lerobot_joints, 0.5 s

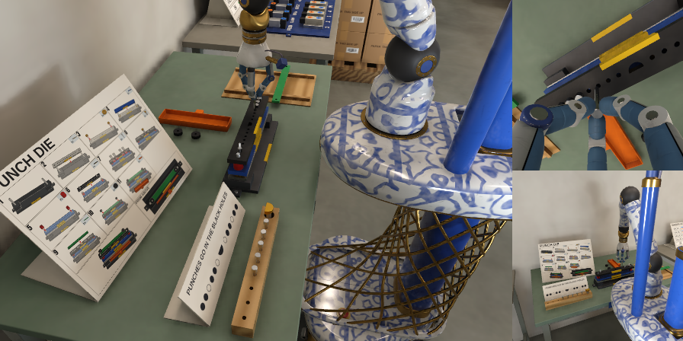R joints -29 22 -44 124 23 42 -60, 422 -59 986, 0 -1 -100, 87 49 0, 6, tips 0 -11 146, 9 5 146, -11 6 146. Torso joints 593. Base. Camera 233 854 1530, 15 -73 -66, -98 -20 0
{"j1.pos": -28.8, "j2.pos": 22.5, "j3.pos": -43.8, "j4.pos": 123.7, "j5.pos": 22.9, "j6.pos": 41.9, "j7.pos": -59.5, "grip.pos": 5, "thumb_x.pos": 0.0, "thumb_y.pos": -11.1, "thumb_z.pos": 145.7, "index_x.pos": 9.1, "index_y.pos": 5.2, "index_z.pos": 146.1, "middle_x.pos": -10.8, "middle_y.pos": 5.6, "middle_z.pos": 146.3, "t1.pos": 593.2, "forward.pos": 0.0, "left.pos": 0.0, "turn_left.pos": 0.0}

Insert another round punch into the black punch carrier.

{"j1.pos": -28.4, "j2.pos": 21.4, "j3.pos": -42.9, "j4.pos": 125.7, "j5.pos": 24.1, "j6.pos": 38.8, "j7.pos": -61.1, "grip.pos": 0, "thumb_x.pos": 0.0, "thumb_y.pos": -1.1, "thumb_z.pos": 140.7, "index_x.pos": -5.6, "index_y.pos": -2.2, "index_z.pos": 137.2, "middle_x.pos": 3.4, "middle_y.pos": -1.4, "middle_z.pos": 137.9, "t1.pos": 593.2, "forward.pos": 0.0, "left.pos": 0.2, "turn_left.pos": 0.0}
